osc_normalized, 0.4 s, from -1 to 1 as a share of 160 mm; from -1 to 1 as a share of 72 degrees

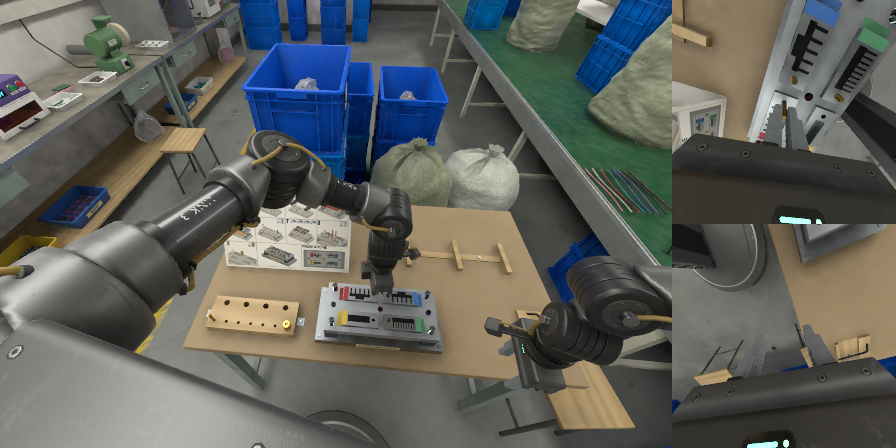R 363 -279 185, 0 0 -100, 100 9 0, 52. L 488 21 134, 0 0 -100, -94 -33 0, 7. Base. Camera 125 22 800, 63 19 -75, 29 -96 0

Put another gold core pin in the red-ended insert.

[0.000, 0.000, 0.000, 0.000, 0.000, 0.000, 0.06, 0.001, -0.003, -0.061, 0.000, 0.000, 0.000, 1.00, 0.000, 0.000, 0.000]
